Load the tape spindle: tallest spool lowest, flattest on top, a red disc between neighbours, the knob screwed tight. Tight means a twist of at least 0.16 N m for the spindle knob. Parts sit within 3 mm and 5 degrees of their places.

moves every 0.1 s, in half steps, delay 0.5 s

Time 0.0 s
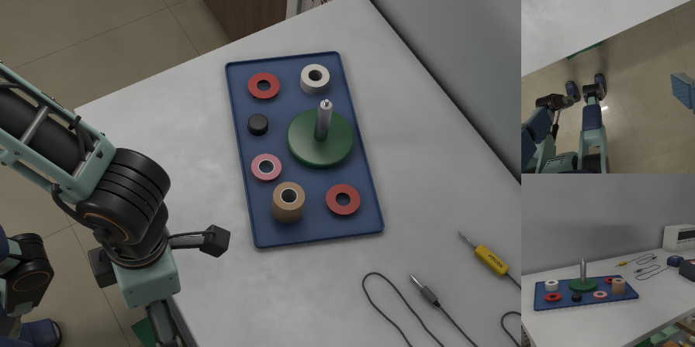C561 R474724327500600500537500407138e402612356

hold
R506502506
R511504517500500500492
R523506534
R533510551500500500486
R545516566
R553518579500500500489
R557518584
R558518587501498498489
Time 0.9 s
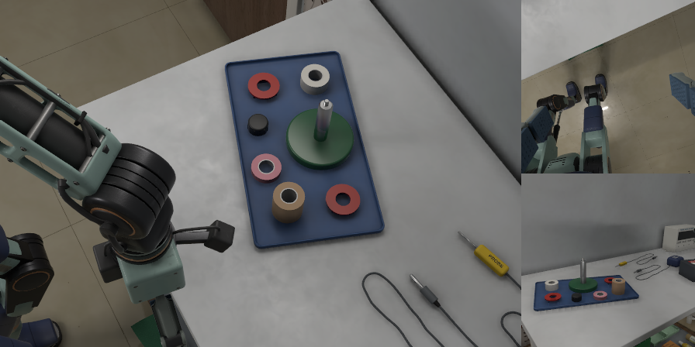C561 R476725331500600500537500407130e403612356

R558518587
R556518585501500498490
R558520587
R559520588501498498490
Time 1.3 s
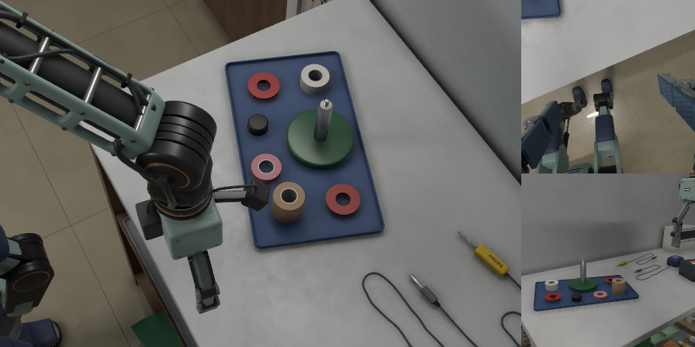C561 R489729350499600500537500407112e412615359

R559520588
R555522583501500498490
R552536578
R547556570501500498492
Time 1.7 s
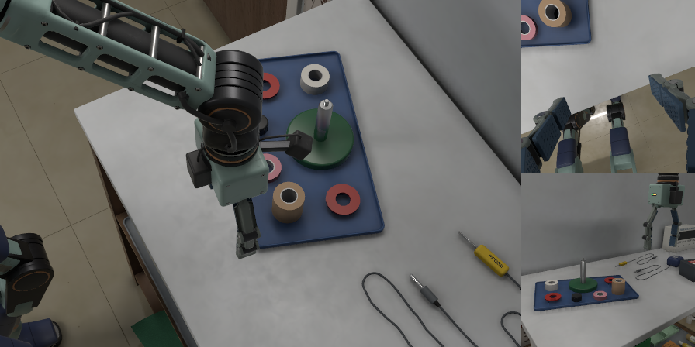C561 R500732367499600500537500407098e422620364

R536568551
R520572531
R508560513499498497500
R503540502
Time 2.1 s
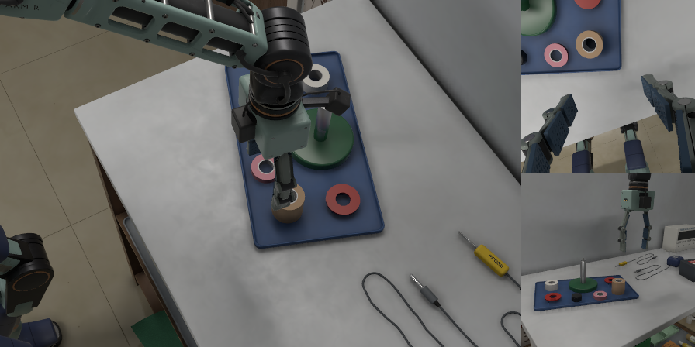C561 R512738385499600500538500407082e434629371

R501522498
R499508497501500498497
R500500500501500498497
hold
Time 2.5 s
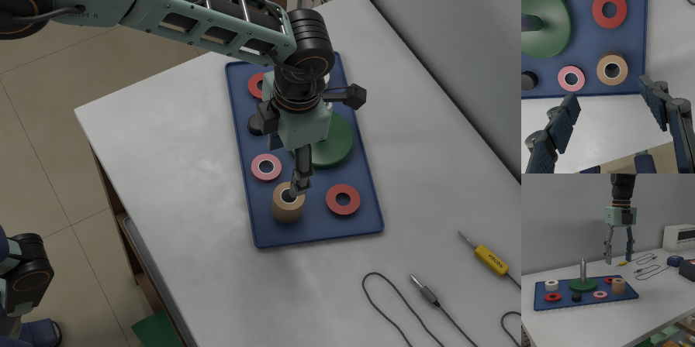C561 R517753393499600500538500408076e443638376

hold
hold
R501510498
R503522495499500502496
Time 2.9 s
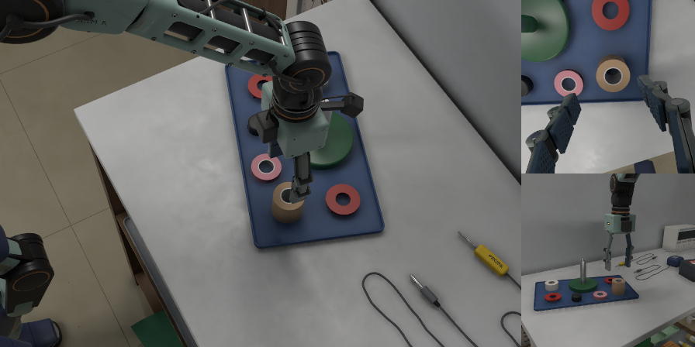C561 R517756393500600500539500408073e444639376

R506536492
R507542493500500500497
R507546493
R504544493
R502542497
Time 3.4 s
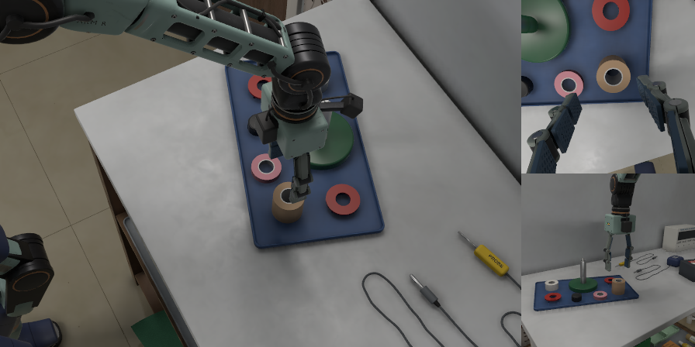C561 R517759392500600500539500408069e445640376

R500538500
R500530500
R500524500
R500514500
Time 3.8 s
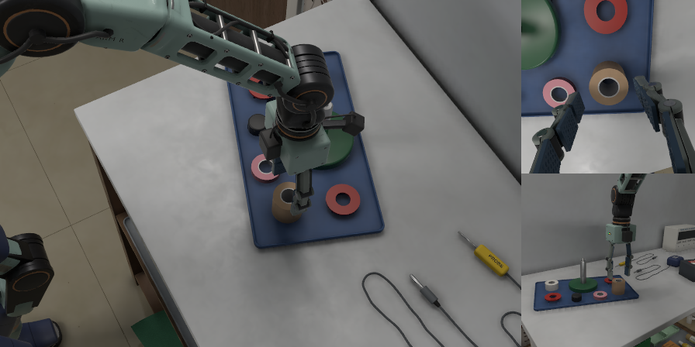C561 R519767391500600500539500408066e449645376

hold
hold
R500498500500500500476
R500500500
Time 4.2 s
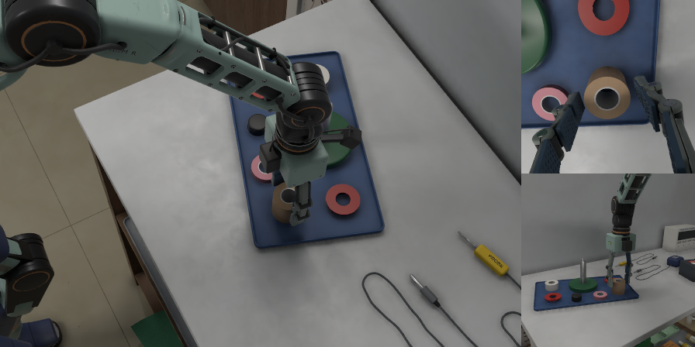C561 R519775391500600500539500408066e452649377

hold
hold
hold
hold
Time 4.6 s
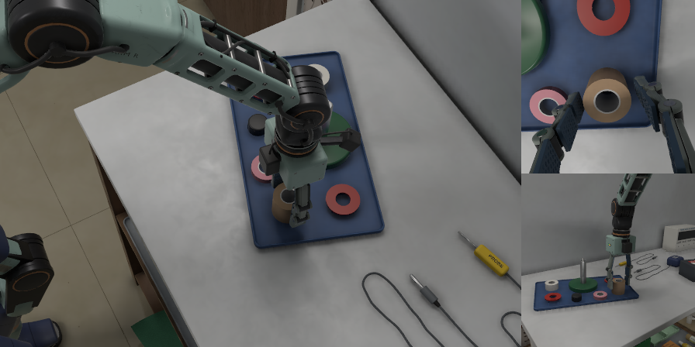C561 R519775391500600500539500408061e452649377

hold
R500502500500500500490
hold
hold
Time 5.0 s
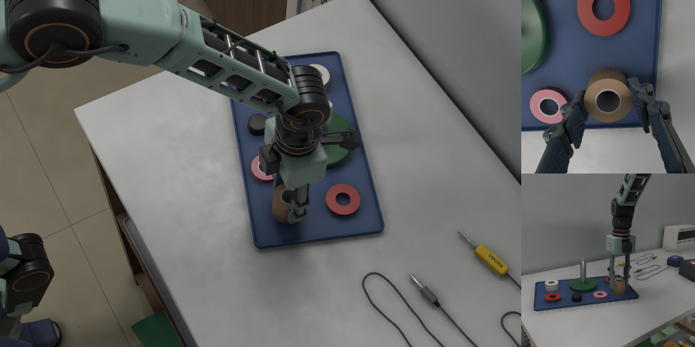C561 R519775391500600500539500408049e452649377

hold
hold
R500490500
R500474500
R500454500
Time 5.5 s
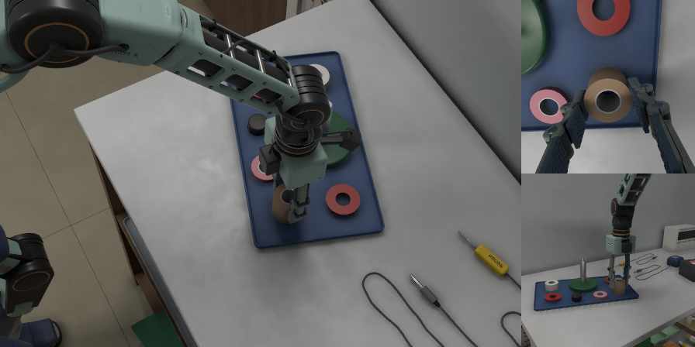C561 R519775391500600500539500408049e452649377

R500438500
R503420507
R507410514
R512412529
R519422544502502501500
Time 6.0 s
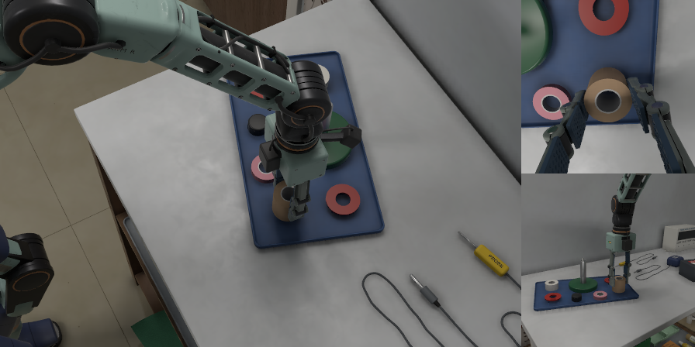C561 R518768391500600500539500408049e450646376

R525438563
R534454578
R537476585
R537490585
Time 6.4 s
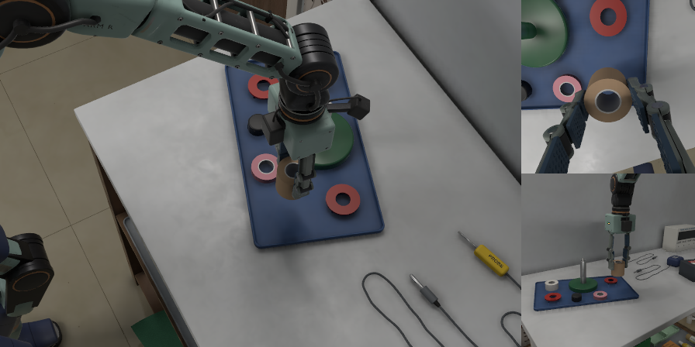C561 R520751394500600500539500408049e444639377

R531498576
R525500563
R519502544
R511502527
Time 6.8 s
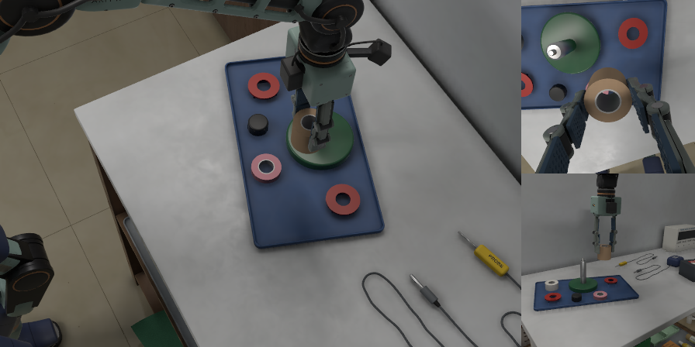C561 R527741410499600500538500407049e447645384

R506500513
hold
hold
hold
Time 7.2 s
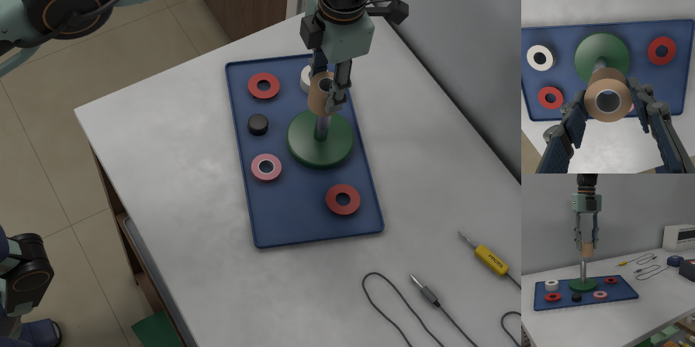C561 R532741424499600500538500407049e452656391

R501508498500498500500
R502520497
R502528497498498499500
R501528498
R500524500
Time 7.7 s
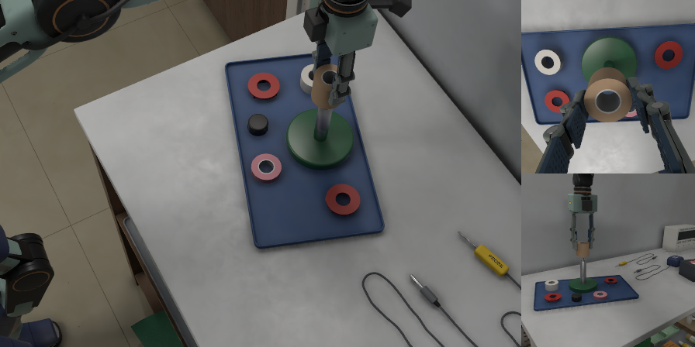C561 R533741425500600500538501407049e453657392

R500526500
R500536500
R503546499
R503548499
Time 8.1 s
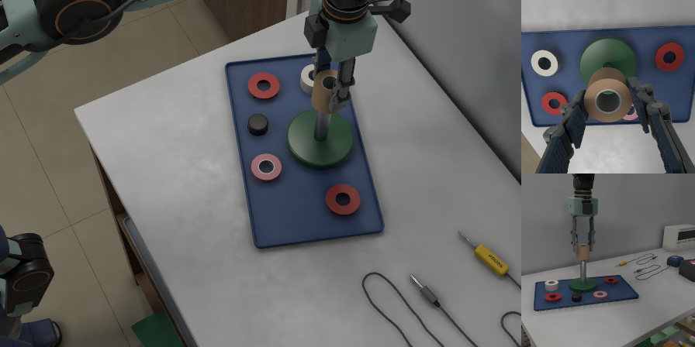C561 R533745425500600500539500408049e453659392

R501552498
R501554498
R502552501
R503544499
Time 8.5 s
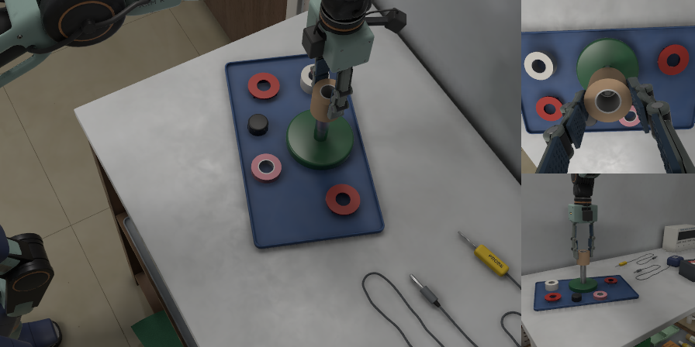C561 R533752425500600500539500408049e454661393

R503534499
R503524499
R503516499
hold
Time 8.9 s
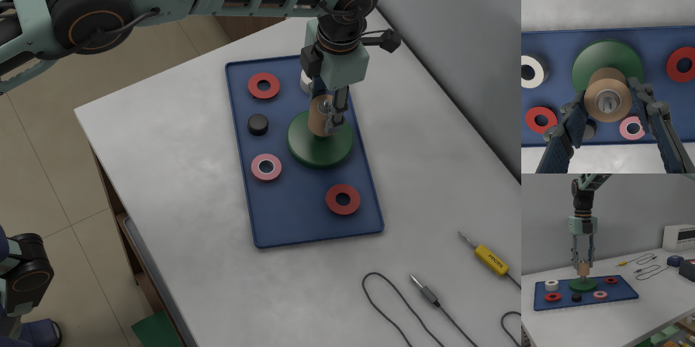C561 R533765425500600500539500408049e456666393

hold
R503502499500500500521
hold
hold
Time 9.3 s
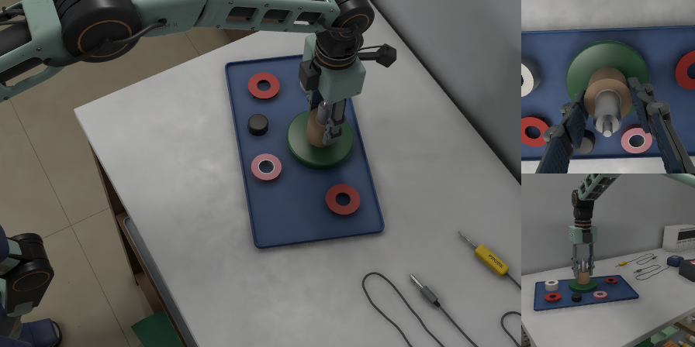C561 R533771425500600500539500408049e457669394

hold
hold
hold
R500488500
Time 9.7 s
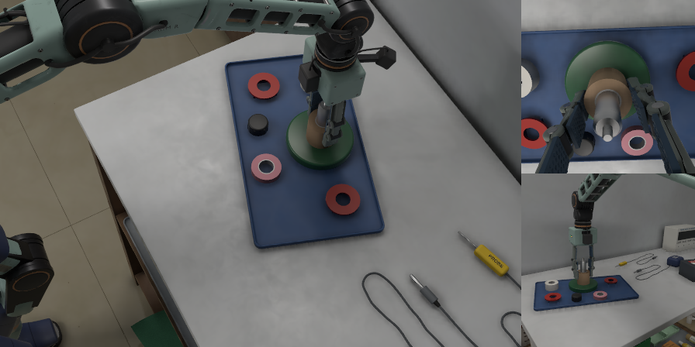C561 R534771425500600500539500408062e458670394

R500474500
R498456499
R498440499500500500503
R498422503
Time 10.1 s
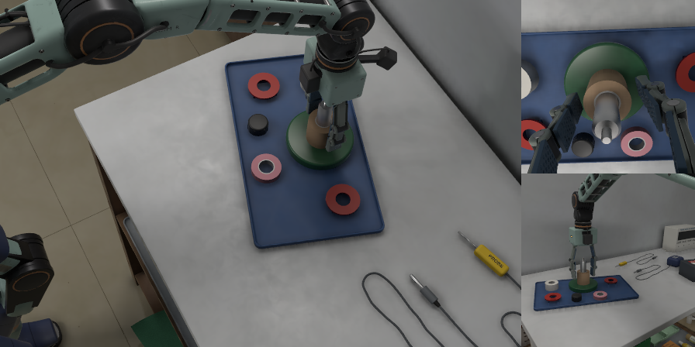C561 R534771425500600500539500408070e457669394

R492414509500502500503
R472432532
R450462553
R439486570
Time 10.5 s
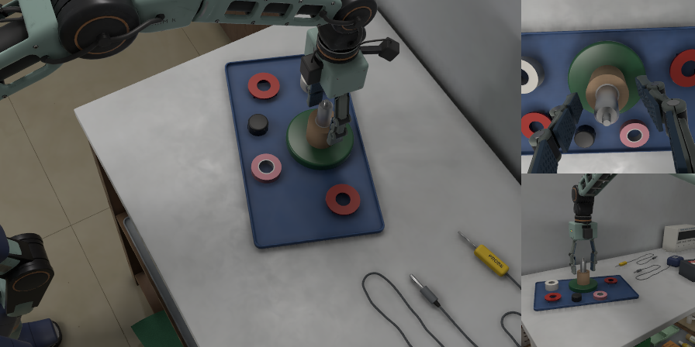C561 R533762425500600500539500408071e456664393

R436504570500500500503
R438528567
R447546558
R459566547502502501500
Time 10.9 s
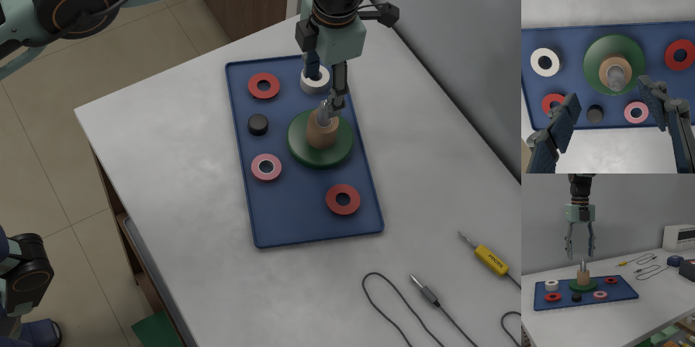C561 R528748431500600500538500408074e450655395

R467578538502502501503
R478574526
R482562519
R489544512
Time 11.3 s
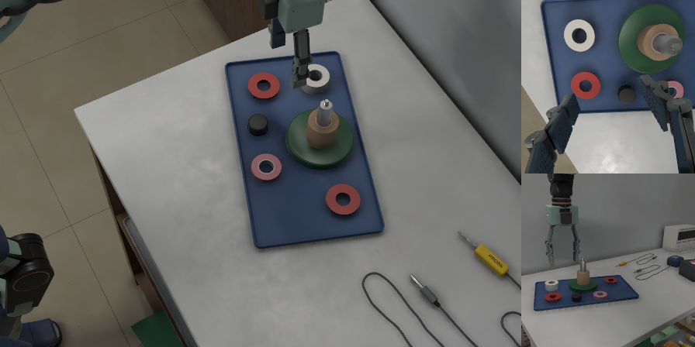C561 R513755447501600500538500407077e444651402

R493528507
R497512505500500500500
hold
hold
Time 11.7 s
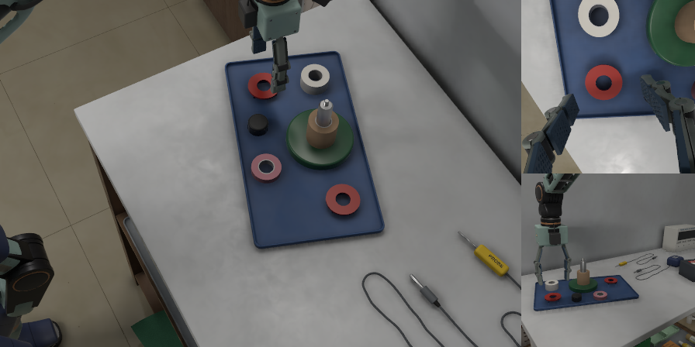C561 R509768452500600500537500407080e445657407

hold
R501508498500500500497
R501518498500500500492
R502526497
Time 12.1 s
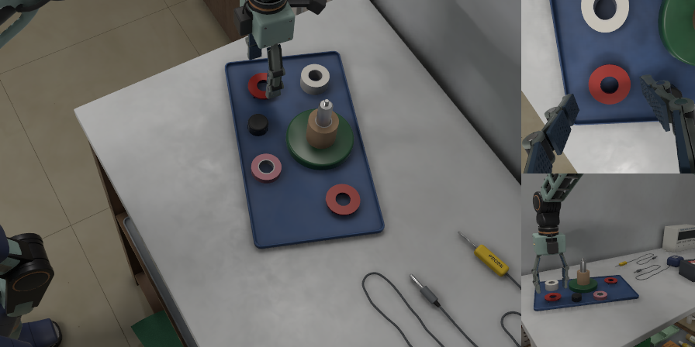C561 R508772453500600500537500407080e445659408

R502530497
R501526498
R500520500
R500510500
hold
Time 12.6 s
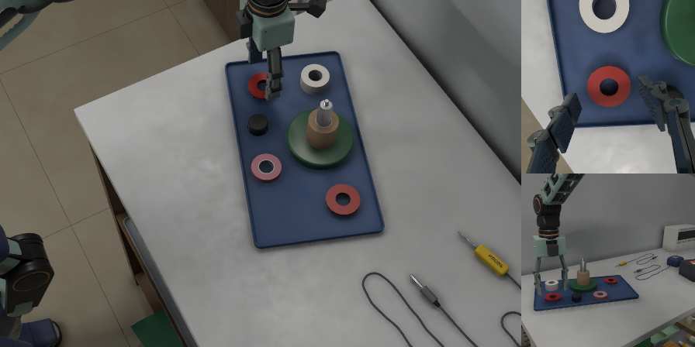C561 R508776453500600500537500407072e446661409

hold
R500498500500500500473
R500500500
hold
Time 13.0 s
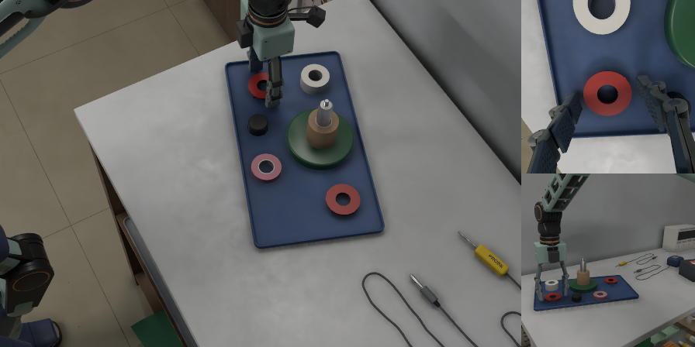C561 R508780452500600500537500407072e447663409

hold
hold
hold
hold
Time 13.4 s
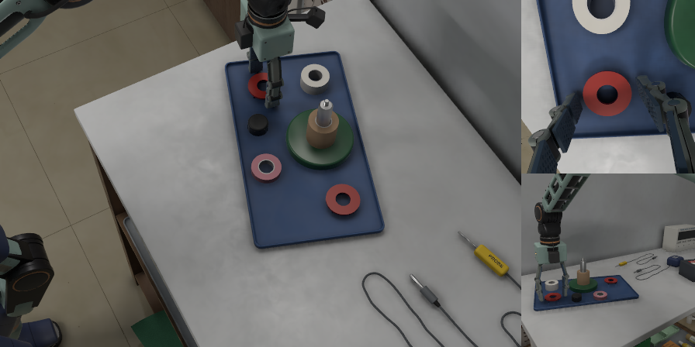C561 R508780452500600500537500407063e447663409

hold
R500490500
R500476500
R500456500
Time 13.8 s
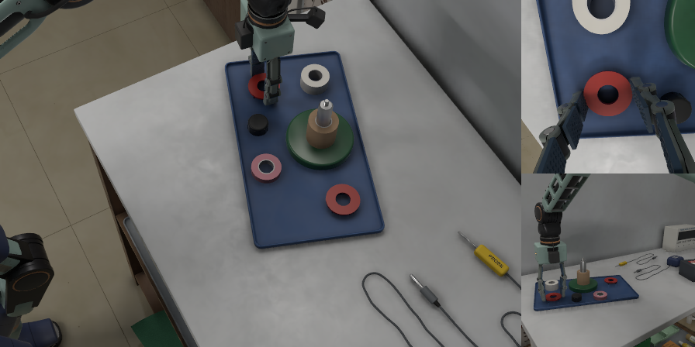C561 R508780452500600500537500407055e447663409

R500440500
R503424495
R508414488
R521414476
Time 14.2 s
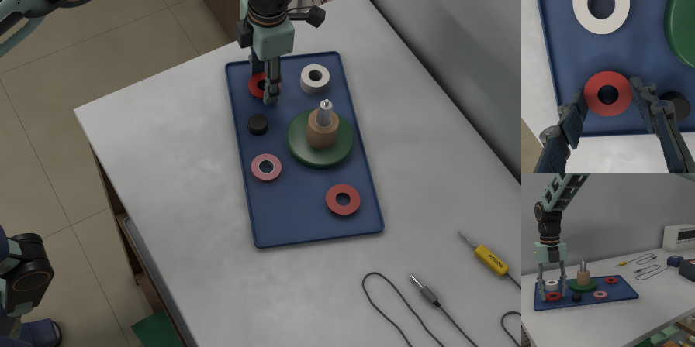C561 R508778452500600500537500407055e446662409

R533424462
R546442449
R554462440
R562482433
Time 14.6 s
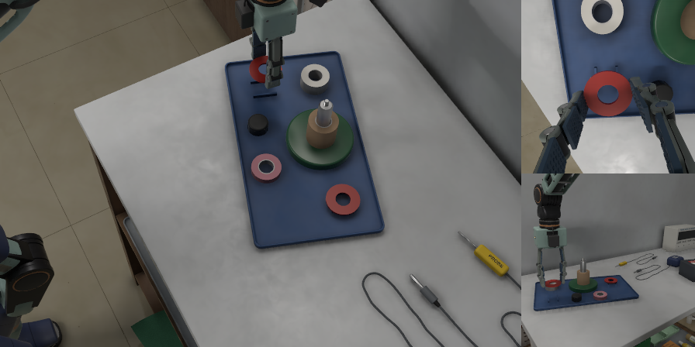C561 R509762451500600500537500407055e443653406

R562496433
R553504442
R544504452
R531502465
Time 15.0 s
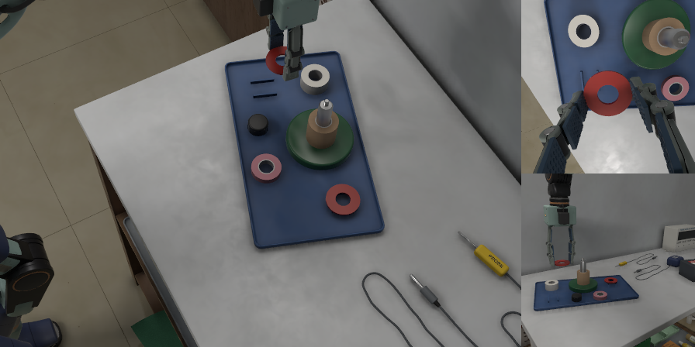C561 R518748441500600500537500407055e445651399

R520502477
R509500489
hold
hold
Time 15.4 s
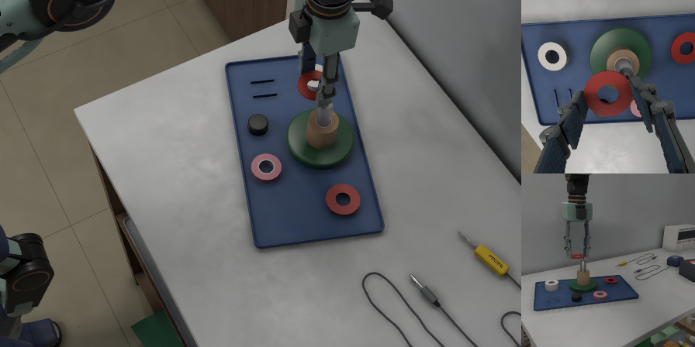C561 R530748428500600500537500407055e452657393

R501512503
R502524501
R502530501
R502528501
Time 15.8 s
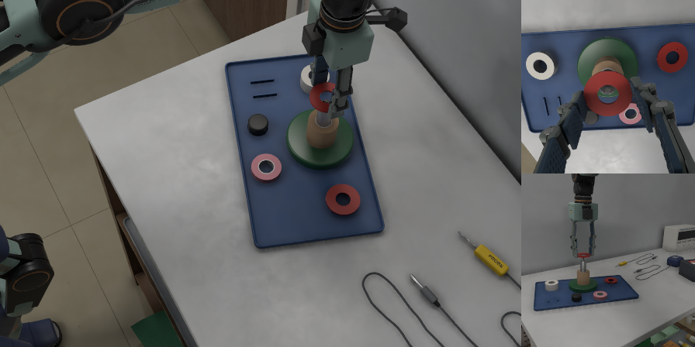C561 R533748425500600500537500407055e453659392

R500532500
R500540500
R500546500
R500542500
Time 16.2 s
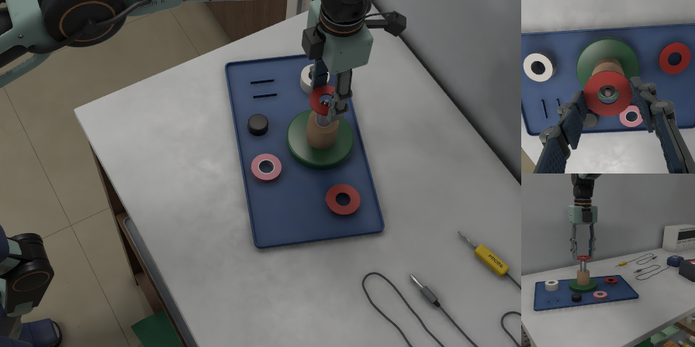C561 R533752425500600500537500407055e454661393

R500530500
R500518500
R500508500
hold
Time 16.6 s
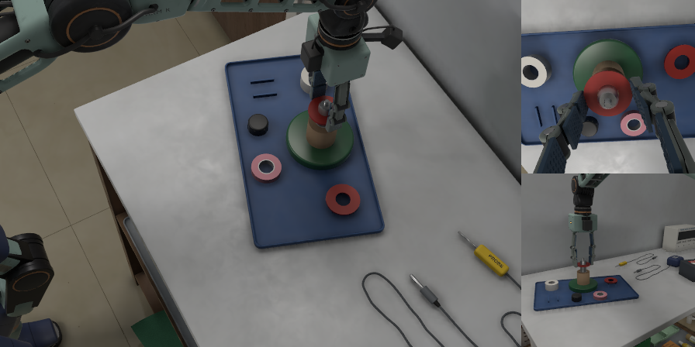C561 R533761425500600500537500407055e456664393

hold
R500502500499500502521
hold
hold
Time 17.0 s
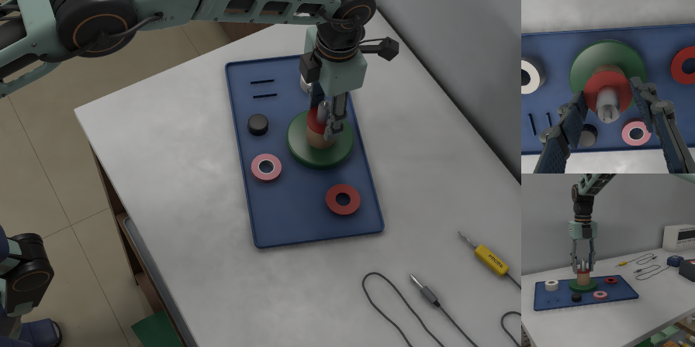C561 R533765425500600500537500407055e456666393

hold
hold
hold
hold
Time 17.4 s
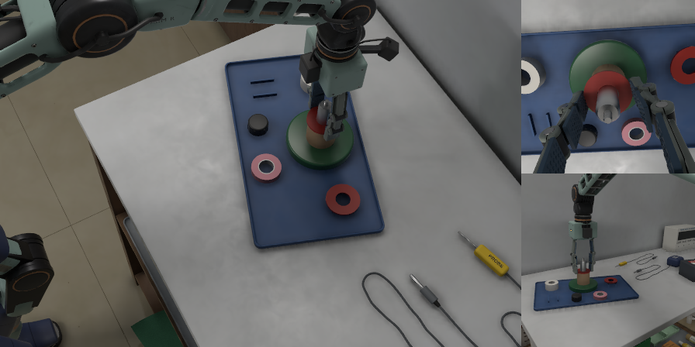C561 R533765425500600500537500407062e456666393

hold
R500486500501500498500
R500470500
R500444500502500497500
R499428504501500496500
R497422527502500494500
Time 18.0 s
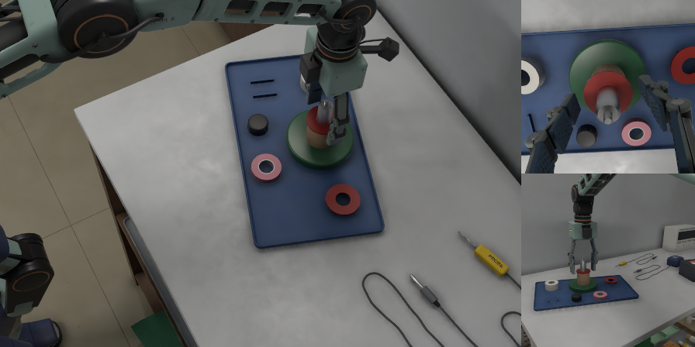C561 R533765425500600500537500407076e456666393

R496432553502500494500
R495472579503500495500
R494520592502500497500
R495560586502500494500
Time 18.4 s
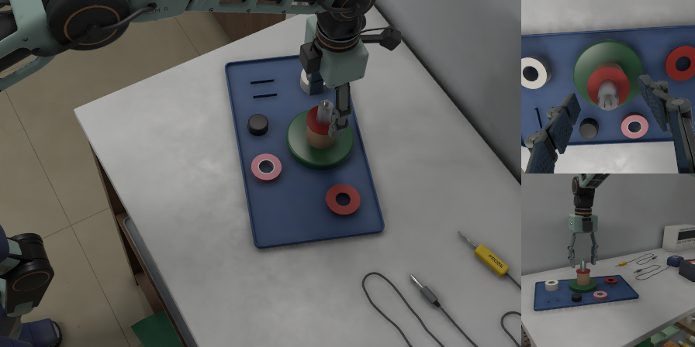C561 R533755425502600501537500407076e453659392

R497578573503500492500
R497578555
R499568545503500495500
R501552532
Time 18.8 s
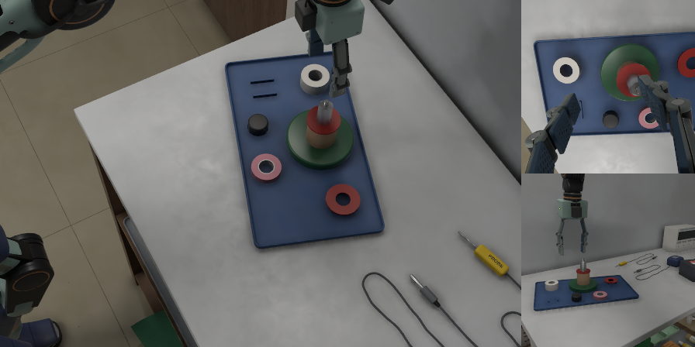C561 R532748441506600503537500407076e451660399

R498532521502500497500
R501514510
hold
hold
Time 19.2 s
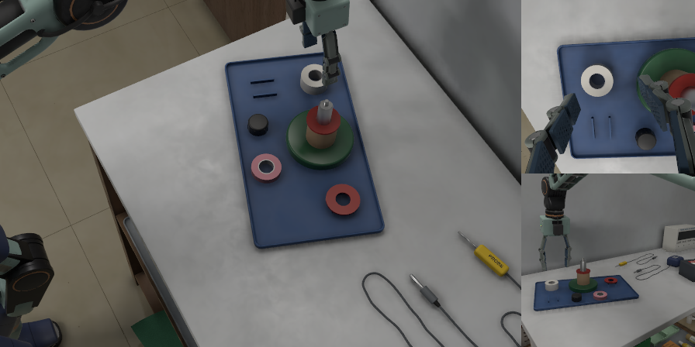C561 R531764454510599504537500407076e452671407

hold
R499512497500498500493
R501526498500498500490
R501538498
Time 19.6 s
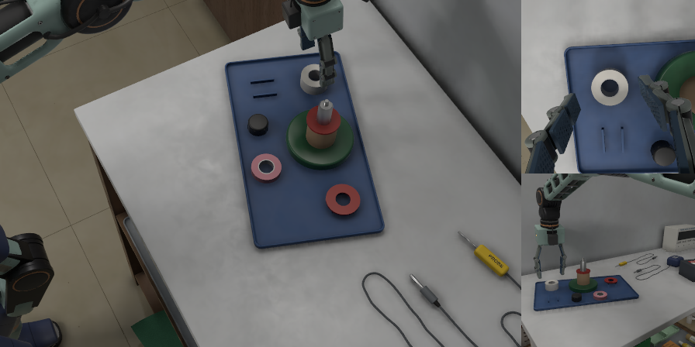C561 R531768457511599505537500407076e452674408

R500542500
R498538499
R500528500
R500516500
hold
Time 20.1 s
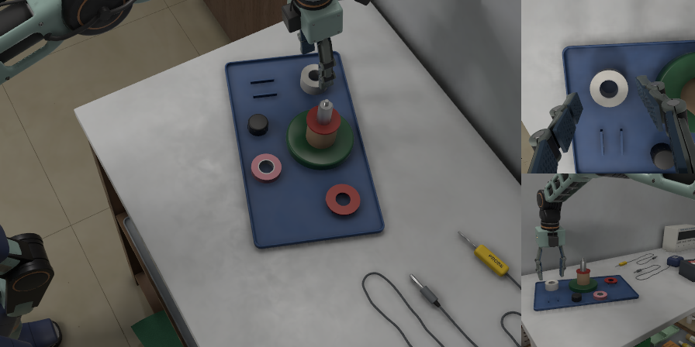C561 R531772456511599505538500407066e452676408

hold
R500500500500500500476
hold
hold
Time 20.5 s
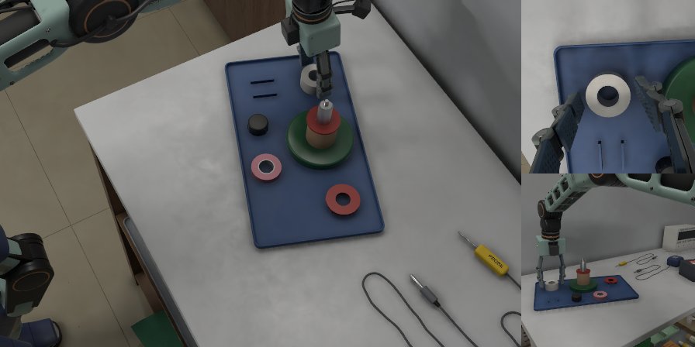C561 R531779456511599505538500407066e453679409

hold
hold
hold
hold
R500500500500500500490
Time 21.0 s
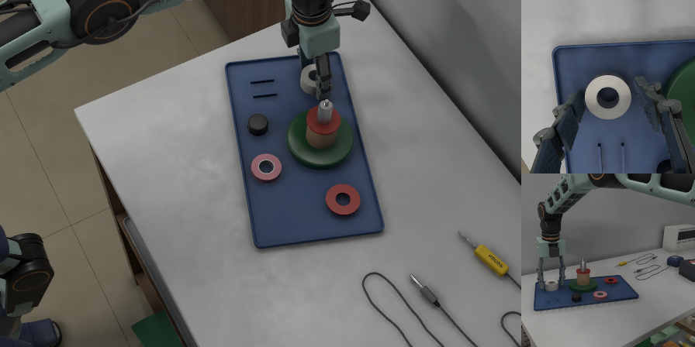C561 R531780456511599505538500407055e453679409

hold
hold
hold
hold
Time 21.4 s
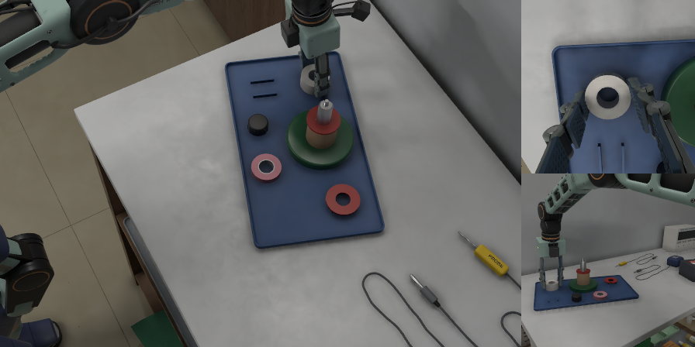C561 R531780456511599505538500407049e453679409

R500488500
R500472500
R500448500
R499432497
R501414491
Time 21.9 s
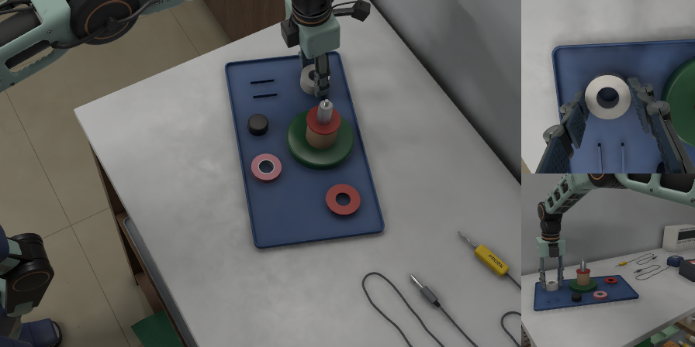C561 R531780456511599505538500407049e453679409

R500404478
R502408458499502502500
R502422439
R503446420
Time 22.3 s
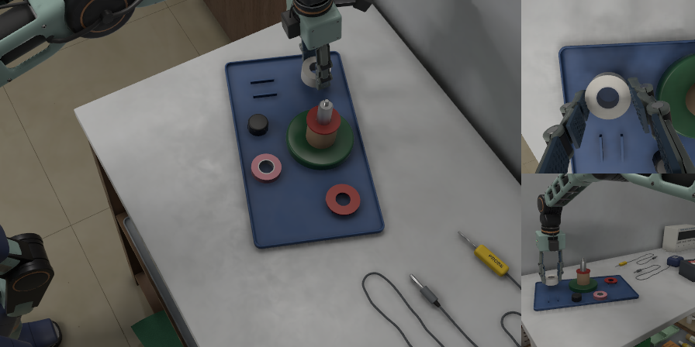C561 R531770456512599505538500407049e452673408

R503462408
R503482413
R503492427
R502500446
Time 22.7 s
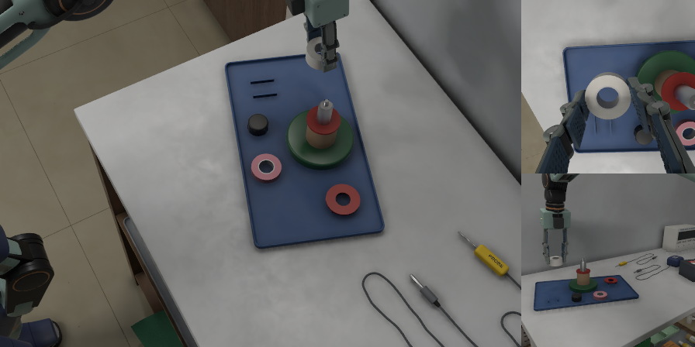C561 R531750448511599505537500407049e449659402

R502500465
R501500484
hold
R499500502498500499500
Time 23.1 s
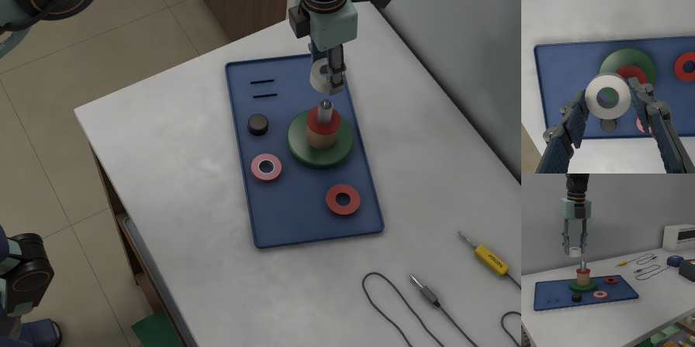C561 R532745430511599505537500407049e447649392

hold
hold
R500512500
R502524501502500501500
